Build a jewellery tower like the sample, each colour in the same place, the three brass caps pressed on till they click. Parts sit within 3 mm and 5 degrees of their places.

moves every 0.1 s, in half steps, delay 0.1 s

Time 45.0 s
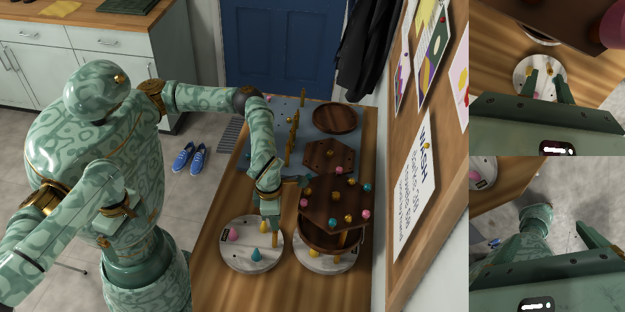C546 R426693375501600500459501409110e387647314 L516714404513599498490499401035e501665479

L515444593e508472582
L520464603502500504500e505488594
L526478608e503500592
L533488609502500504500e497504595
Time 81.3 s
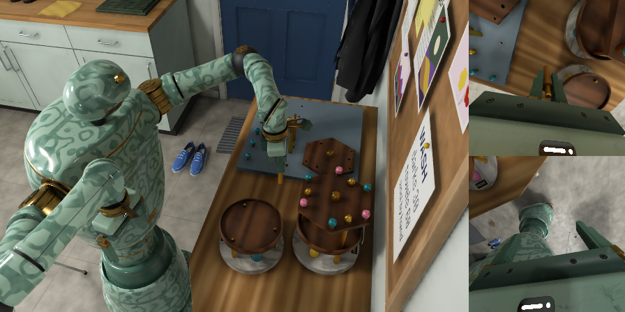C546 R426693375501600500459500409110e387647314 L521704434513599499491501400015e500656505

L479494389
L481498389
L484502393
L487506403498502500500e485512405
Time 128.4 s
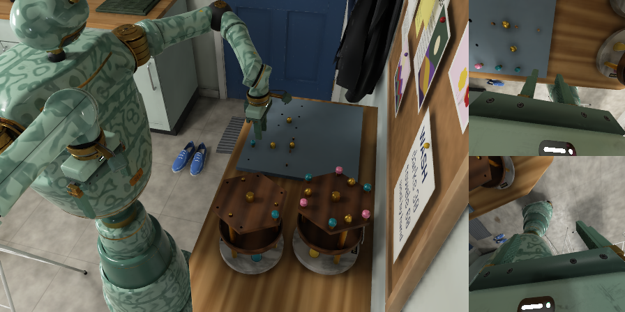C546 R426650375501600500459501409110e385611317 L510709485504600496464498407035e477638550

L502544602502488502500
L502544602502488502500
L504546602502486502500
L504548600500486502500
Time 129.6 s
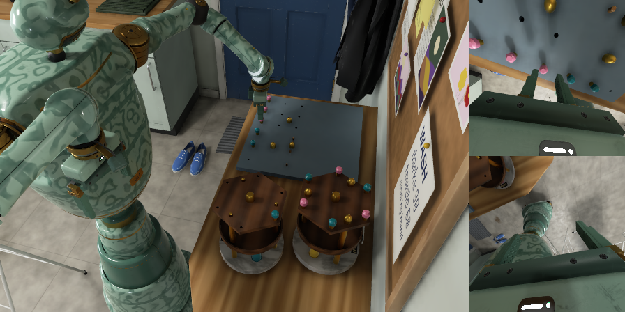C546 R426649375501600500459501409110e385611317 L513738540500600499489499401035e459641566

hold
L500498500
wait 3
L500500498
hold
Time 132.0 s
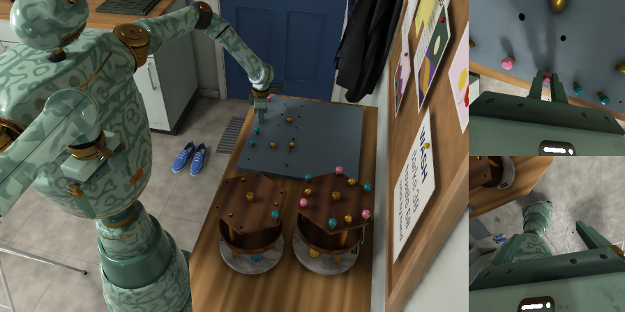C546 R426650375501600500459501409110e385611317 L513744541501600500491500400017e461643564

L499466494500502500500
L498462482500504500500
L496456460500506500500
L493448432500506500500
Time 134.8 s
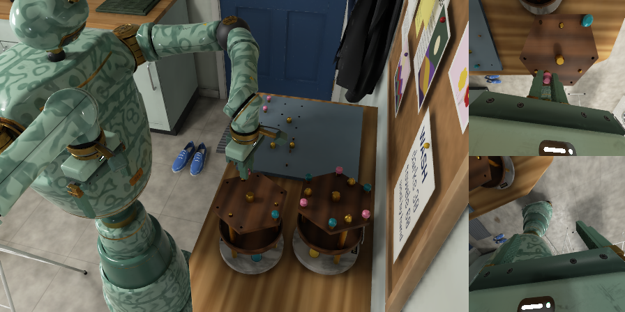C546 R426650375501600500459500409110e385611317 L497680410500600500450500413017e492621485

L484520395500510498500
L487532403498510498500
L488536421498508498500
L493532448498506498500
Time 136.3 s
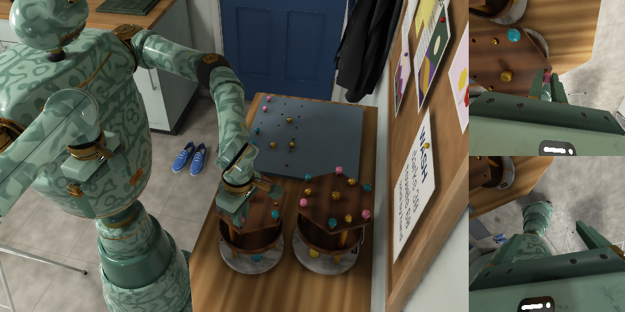C546 R426650375501600500459501409110e385611317 L493688383501600500442500418017e480630454

hold
L500500500
L498506500
L498512502
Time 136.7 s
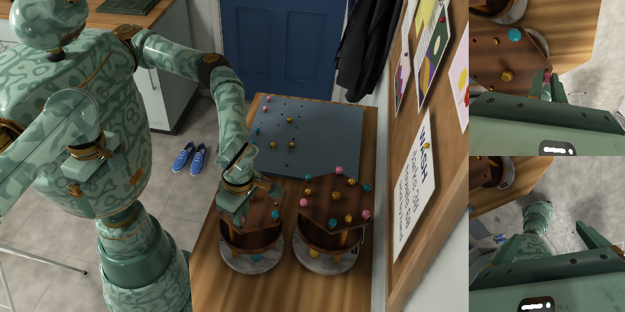C546 R426650375501600500459501409110e385611317 L493688383501600500442500418017e480630454

L498514502
L500514502
L500514502
L500512502
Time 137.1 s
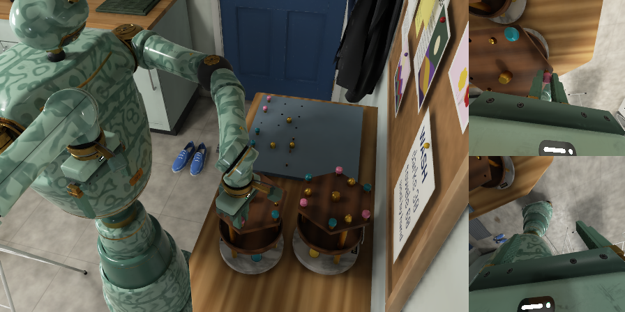C546 R426650375501600500459501409110e385611317 L493692383500600500442500418017e480632455

L500508500
hold
hold
hold
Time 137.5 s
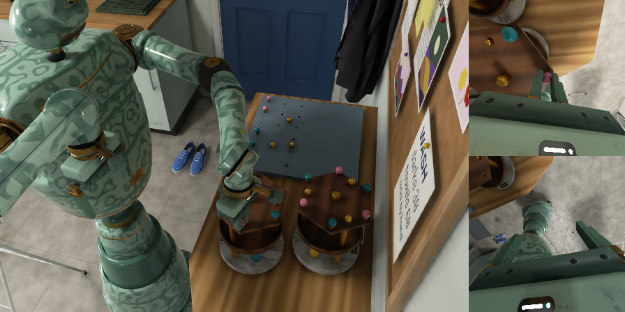C546 R426650375501600500459501409110e385611317 L493693383500600500442500418017e480633454

L500498502500500500518
hold
hold
L498500500
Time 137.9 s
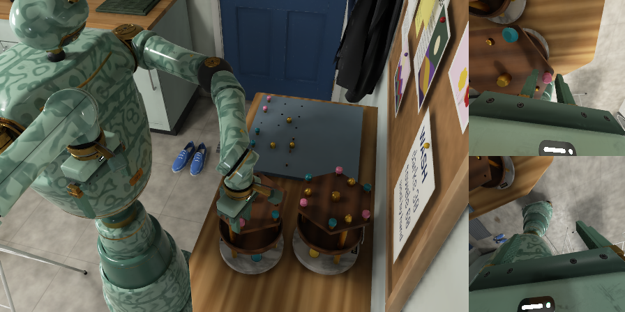C546 R426650375501600500459501409110e385611317 L493693384500600500442500418035e480633455

L498490502
L498472504500498500500
L500460520500494500500
L501458550500490500500
L502468580500490500500
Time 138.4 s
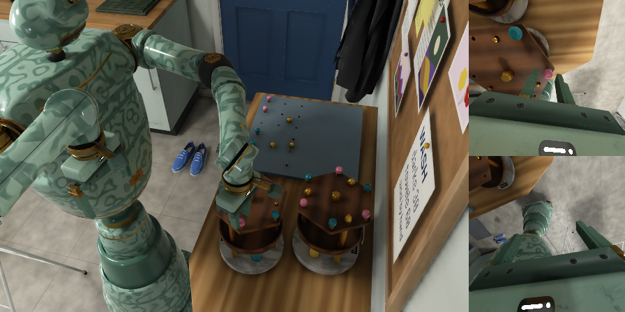C546 R426650375501600500459501409110e385611317 L493687386501600500445500417035e483628460

L506480600500490500500
L507492610500488502500
L507502612500488502500
L509510612502488500500
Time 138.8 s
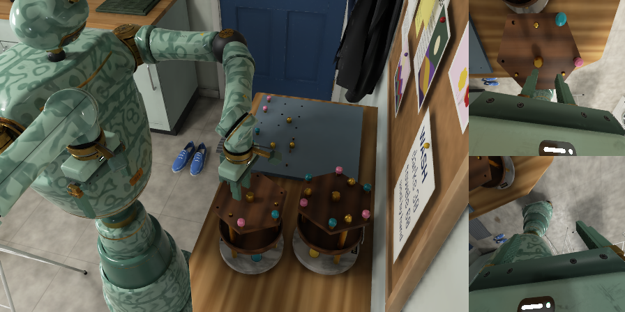C546 R426650375501600500459501409110e385611317 L494684404501600499451500413035e490624477

L511516609502488500500
L511522609502488502500
L511528609502490502500
L513532609500490502500
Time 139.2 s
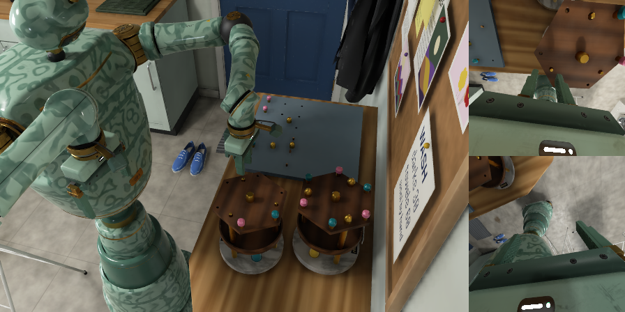C546 R426650375501600500459501409110e385611317 L496688430501600499459500409035e494625504

L514536607500488500500
L516538607502488500500
L516538603502488500500
L516540601502490502500
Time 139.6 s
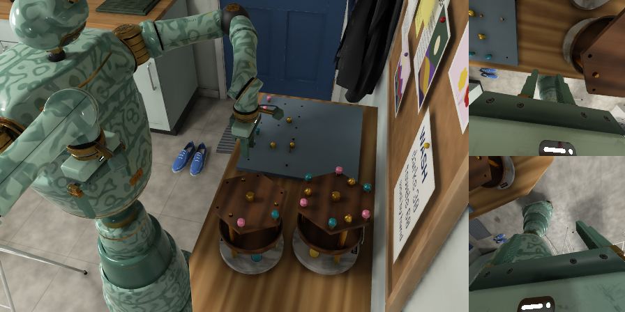C546 R426650375501600500459501409110e385611317 L500695452501600499467499406035e490630526

L518542603502490500500
L518540603500488500500
L518538603500488500500
L518538603502490500500
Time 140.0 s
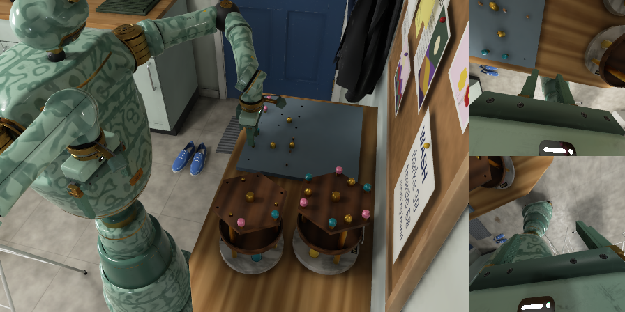C546 R426650375501600500459501409110e385611317 L503704473500600499475499403035e482635544

L518536603502490500500
L518534603500488500500
L516536605500488500500
L516536605502488500500
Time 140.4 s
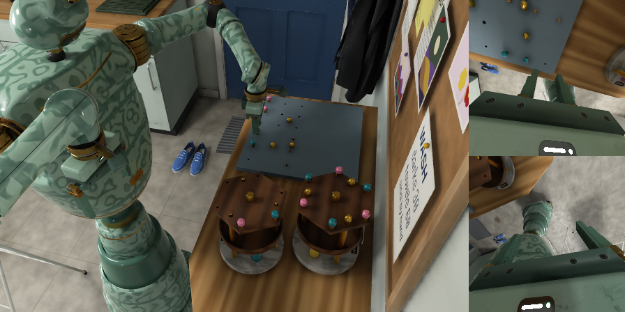C546 R426650375501600500459501409110e385611317 L507712495500600499482499402035e470638557

L516536603502488500500
L518536601500490500500
L516538601500490500500
L516538603500488500500
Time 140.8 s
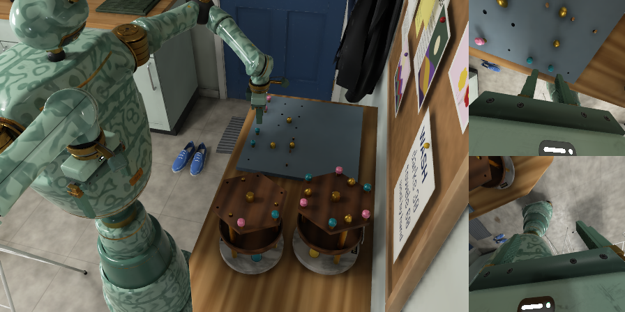C546 R426650375501600500459501409110e385611317 L511720516500600499490499400035e461638564

L516538601500488500500
L516540601502488498500
L516542601502488498500
L515542597500490500500
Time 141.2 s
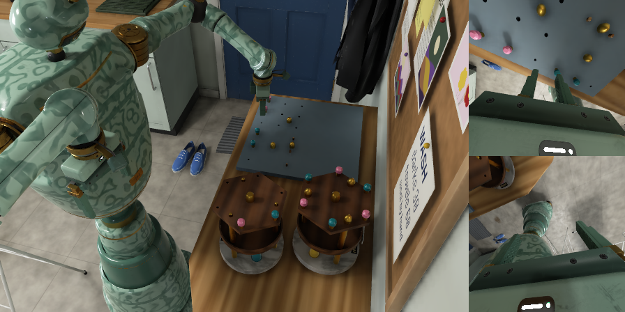C546 R426649375501600500459501409110e385611317 L515728538500600499499499400035e457639567

L515540591500490500500
L511534571500490500500
L509526549502492500500
L505516528
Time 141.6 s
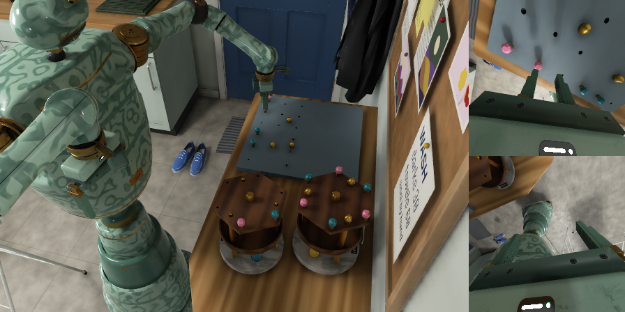C546 R426649375501600500459501409110e385611317 L517737555500600499506499400035e459641566

L501506512500498498500
hold
hold
hold
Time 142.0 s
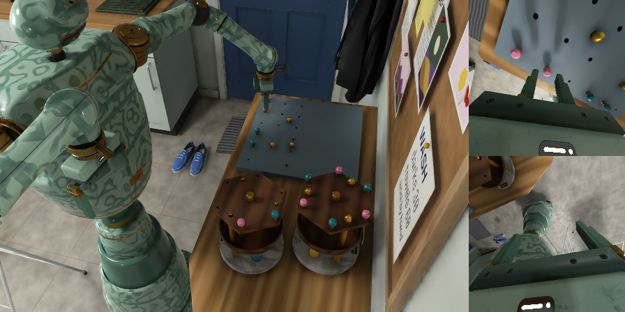C546 R426649375501600500459501409110e385611317 L518738558500600499508499400035e459641566

hold
hold
L500500498
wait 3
L500504500
L500512500502500500500
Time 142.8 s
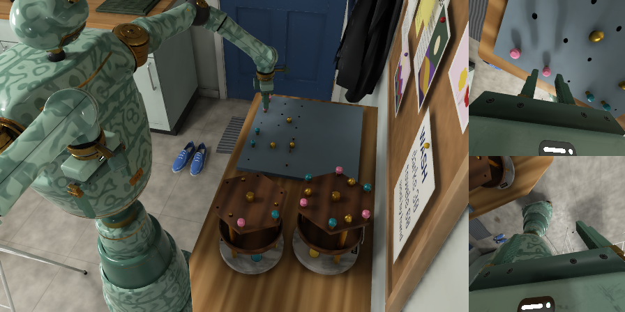C546 R426650375501600500459501409110e385611317 L518738557501600499508499400035e459641565

L500520500
L498524500
L498524500
L500518500
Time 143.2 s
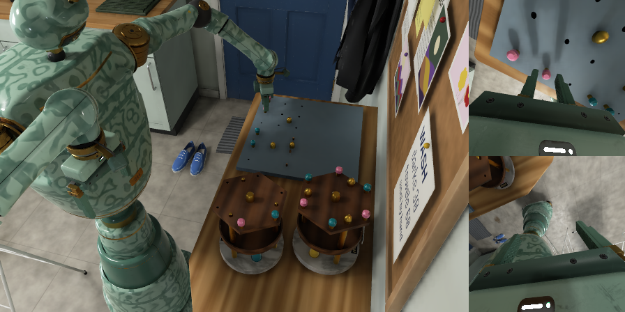C546 R426650375501600500459501409110e385611317 L518743557500600500508500400035e461643564

L500510500
hold
hold
L500498500500500500466
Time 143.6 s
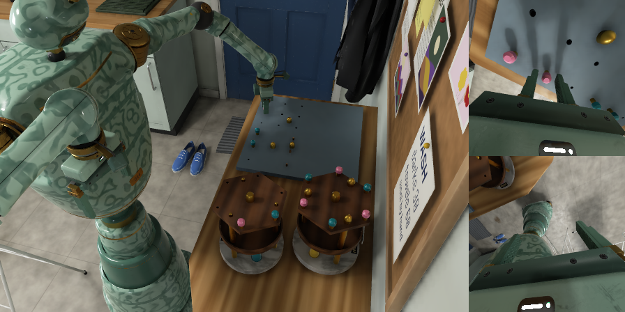C546 R426650375501600500459501409110e385611317 L518745557501600500508500400035e462644563

hold
hold
hold
L500498500
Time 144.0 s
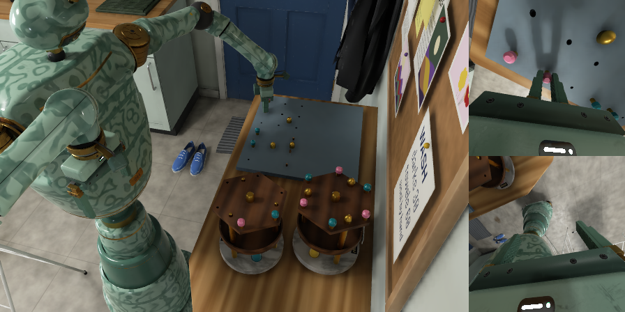C546 R426650375501600500459501409110e385611317 L518744557500600500508500400017e462644563

L500486500
L500472498
L501464488
L501462474
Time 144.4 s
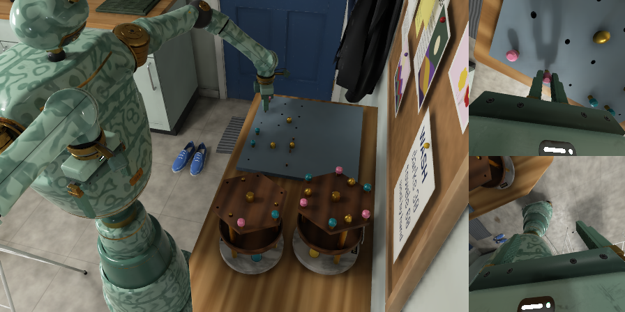C546 R426649375501600500459500409110e385611317 L518740557501600500508500400017e460642565

L503456447500498500500
L505448423500496500500
L503444407
L505444403500496500500
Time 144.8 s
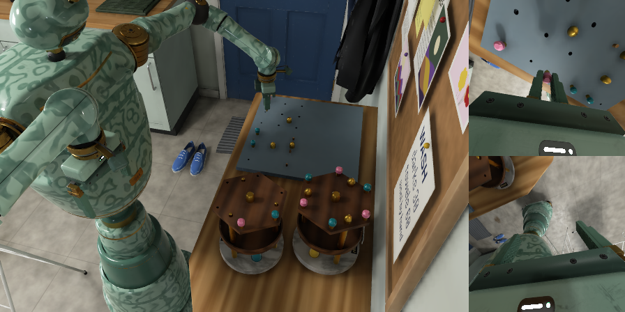C546 R426650375501600500459500409110e385611317 L519729542501600500510500400017e459640565

L505446401e525492486
L504448399498496502500e530492479
L504448399e536490474
L504450399500496500500
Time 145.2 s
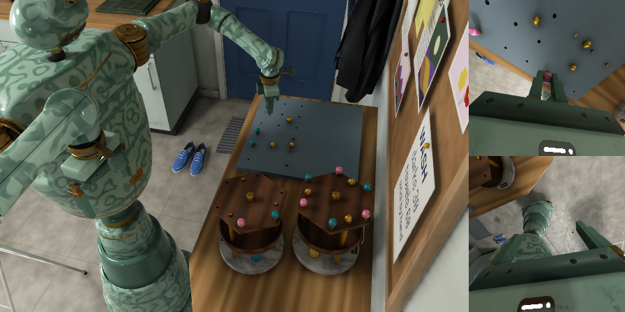C546 R426650375501600500459500409110e385611317 L520720524500600500512500401017e463638563

L504450399
L502452399500496500500
L502454397498496500500
L504454395
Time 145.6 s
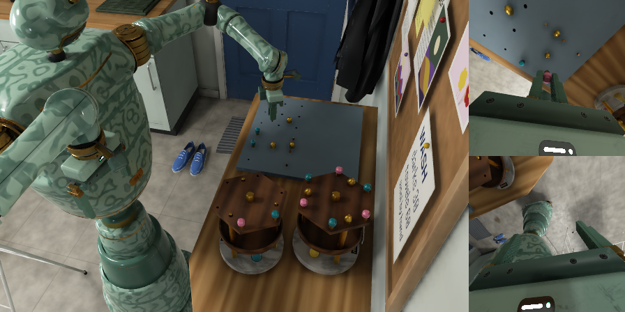C546 R426649375501600500459500409110e385611317 L521708500501600500515500401017e474636553

L502454395498498500500
L502456395500496500500
L502456395500496500500
L502458395500496500500e543470422
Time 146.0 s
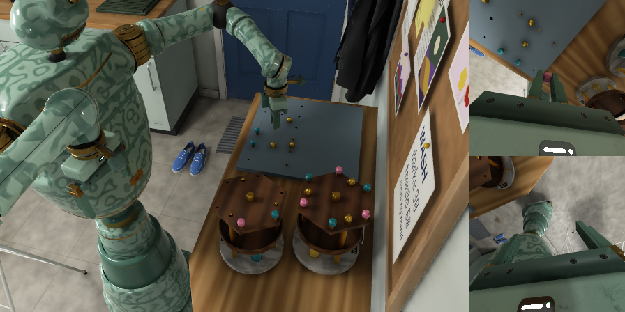C546 R426649375501600500459500409110e385611317 L521700481501600500517500401017e482633543

L502460393498496500500
L500466392
L497474390498498500500
L497478390500496500500
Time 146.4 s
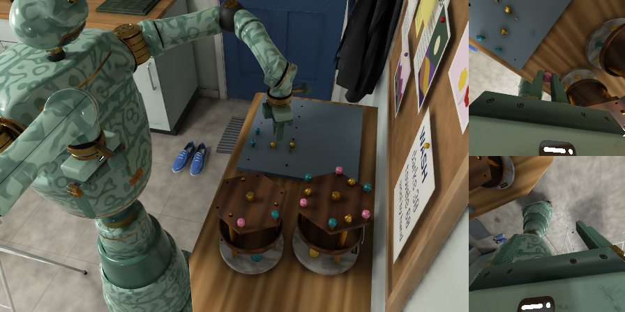C546 R426650375501600500459500409110e385611317 L521692455500600500520500402017e492627521

L497482388
L497484388498498500500
L495488388498496498500
L496490392498496498500
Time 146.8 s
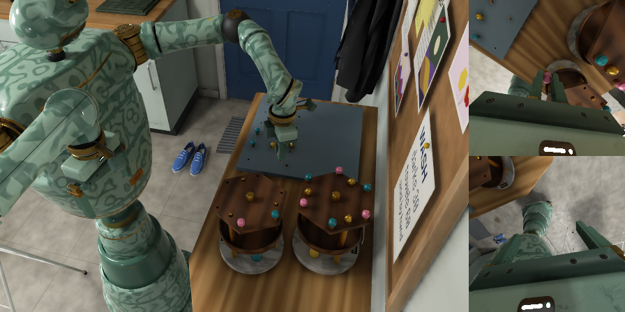C546 R426650375501600500459500409110e385611317 L521689435500600500522500402017e494625504

L496494394
L497496404498498500500
L497502428
L498504456500498498500
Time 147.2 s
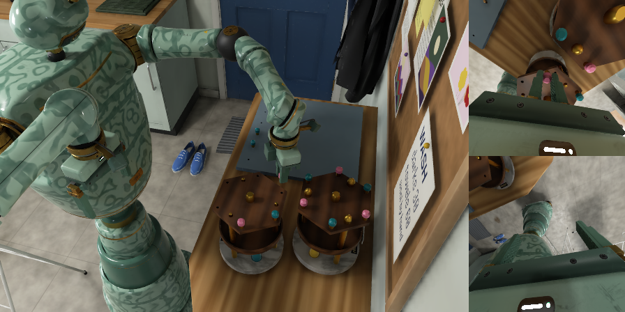C546 R426650375501600500459500409110e385611317 L520687413500600500524500403017e492626481

L500502480500498498500
L502500496
hold
hold
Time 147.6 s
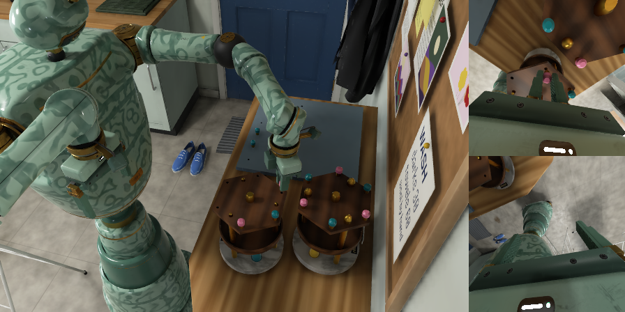C546 R426650375501600500459501409110e385611317 L520688409501600500525500403017e490627475

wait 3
L498498502
hold
L500498502
hold
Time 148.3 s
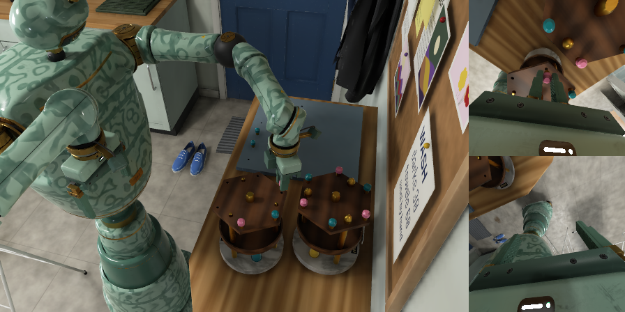C546 R426650375501600500459501409110e385611317 L520688409501600500525500403017e490627475

hold
L498506502
L498514502
L498516502
L498516500
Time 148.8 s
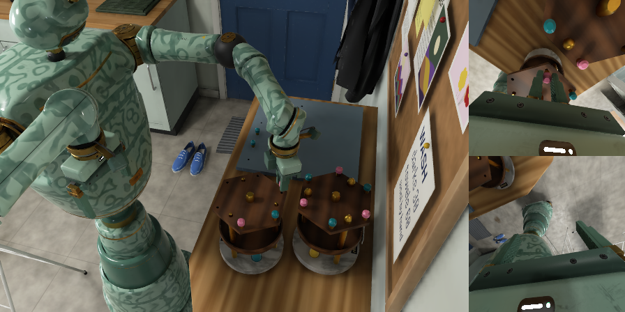C546 R426650375501600500459501409110e385611317 L520690410501600500525500403017e490628475

L500516500
L500514500
hold
L498502500
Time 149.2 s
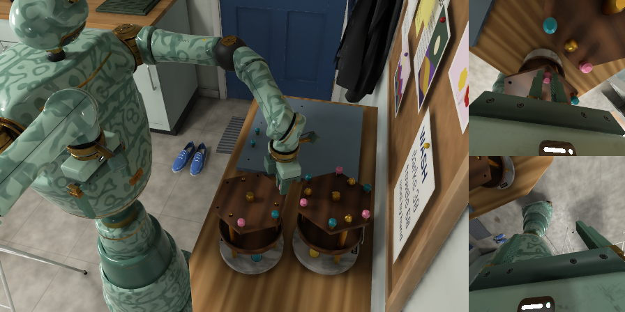C546 R426650375501600500459501409110e385611317 L520693410501600500525500403017e490630475

hold
hold
L500500502500500500518
hold
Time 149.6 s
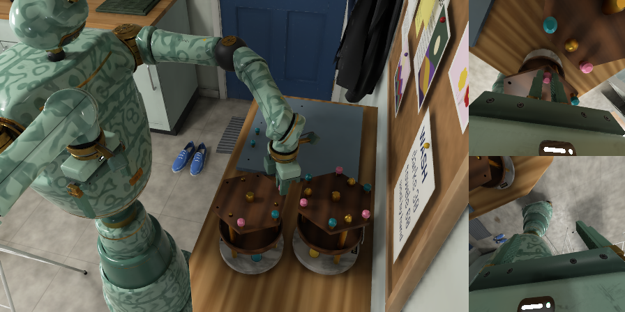C546 R426650375501600500459501409110e385611317 L520693410501600500525500403017e490630475

hold
L498500500
hold
L498486500
L498466504500504500500
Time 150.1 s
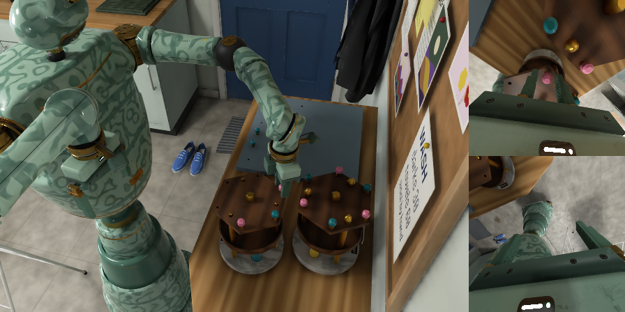C546 R426650375501600500459501409110e385611317 L520693410501600500525500403035e491629475

L498460522500506500500
L496468547500508500500
L495488573500508500500
L491506595500508502500
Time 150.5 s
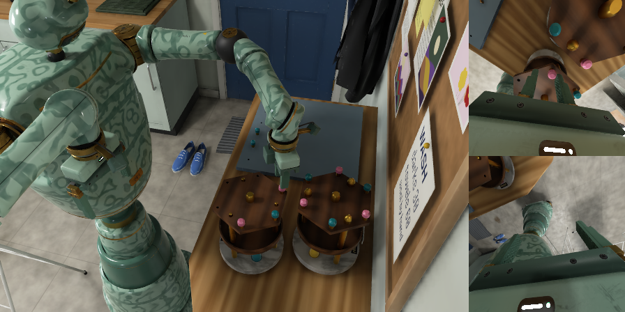C546 R426650375501600500459501409110e385611317 L520687414501600500521500402035e492626481

L486522606500508502500
L484532606500508500500
L482542602500508500500
L480548600502510502500
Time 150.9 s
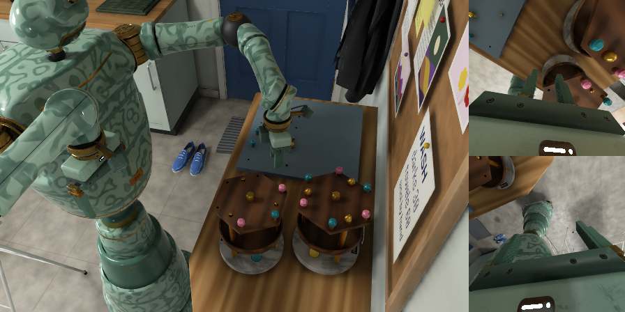C546 R426650375501600500459501409110e385611317 L517691437501600499515499401035e494628508

L481554598502510502500
L483556596500508500500
L483560594500508500500
L483560592502508500500
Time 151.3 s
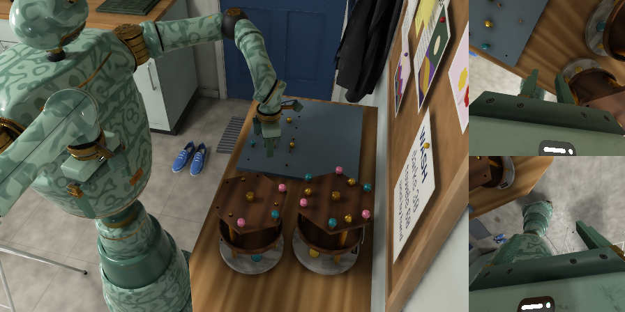C546 R426650375501600500459501409110e385611317 L513703458501600499508499400035e490634527

L483560592502508502500
L483558592500508502500
L483560590500508500500
L483560590500508500500
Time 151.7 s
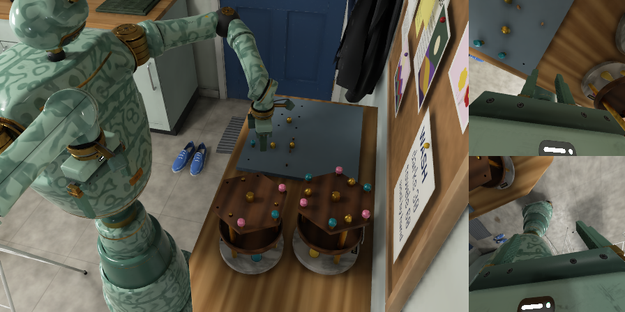C546 R426650375501600500459501409110e385611317 L510716477500600499502499400035e482640543

L483560590500508500500
L483560590502510500500
L480560584502510500500
L481556578500508500500
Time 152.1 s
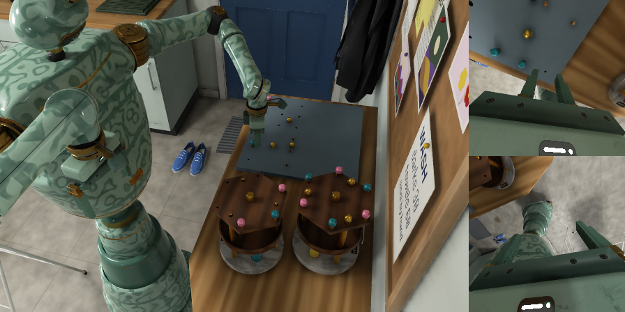C546 R426649375501600500459501409110e385611317 L507727493500600499496499400035e475643552

L486546562500506500500
L492532543500506500500
L494518521
hold
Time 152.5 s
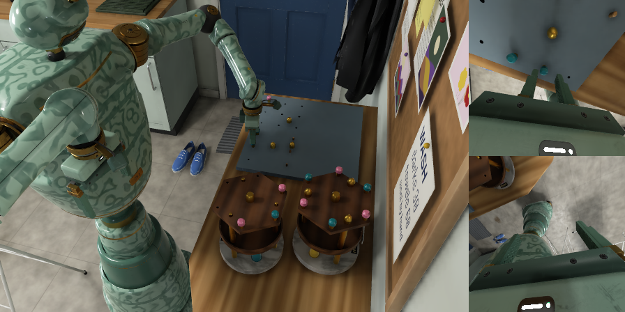C546 R426649375501600500459501409110e385611317 L504737506500600499490499400035e469644558

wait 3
L500500500
hold
L500500498
hold
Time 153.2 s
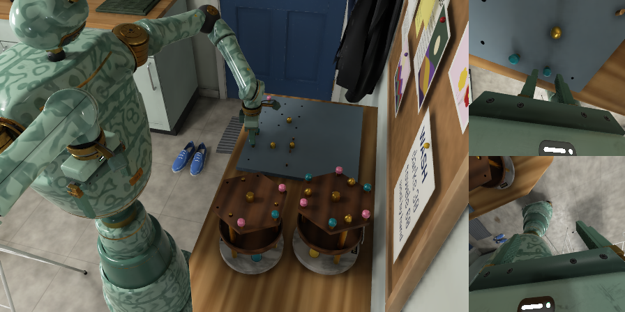C546 R426650375501600500459501409110e385611317 L503738507500600499490499400035e469644558

hold
L500504502
L500510502
L500518500
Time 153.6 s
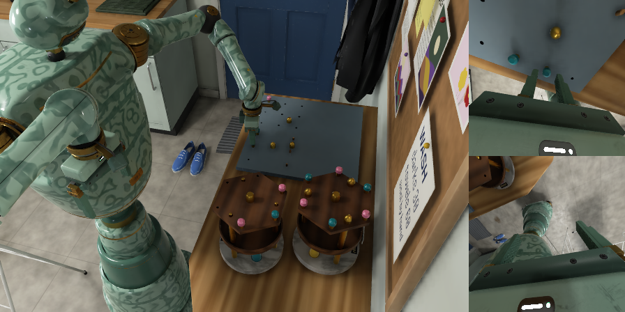C546 R426650375501600500459501409110e385611317 L503739507500600499490499400035e469645558

L500524500
L498524500
L500518500
L500510500
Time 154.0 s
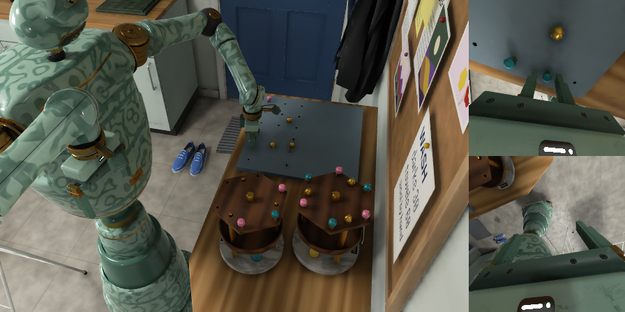C546 R426650375501600500459501409110e385611317 L503744507500600499490499400035e470646556

hold
hold
L500498500500500498466
hold
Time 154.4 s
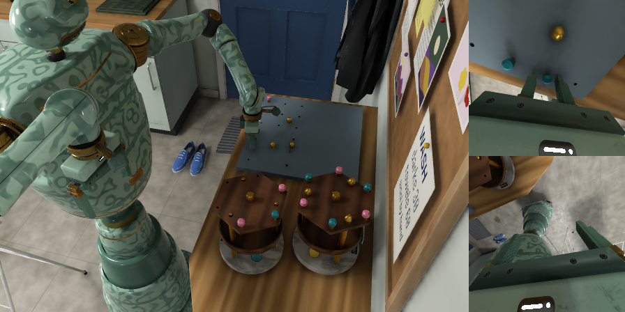C546 R426650375501600500459501409110e385611317 L504744507500600499490499400030e470647556

L498498500500500500500
hold
L500498500
L500486500
L500470498
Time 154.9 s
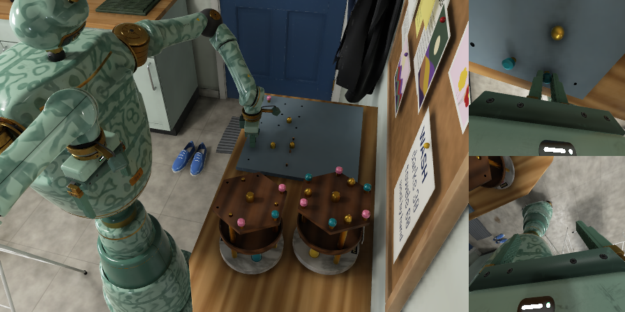C546 R426650375501600500459501409110e385611317 L504744507500600499490499400017e470647556

L497462488500502500500
L491458473500506500500e506484497
L487448447500508500500
L481436424500512500500
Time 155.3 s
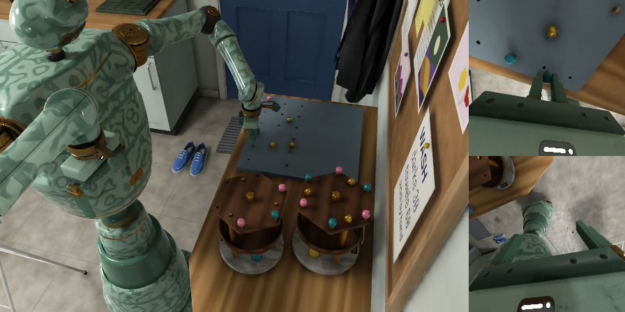C546 R426650375501600500459500409110e385611317 L503737505501600499488499401017e469644557

L477432412500512500500
L477432410500512502500
L477432408500514502500
L475434406500514500500
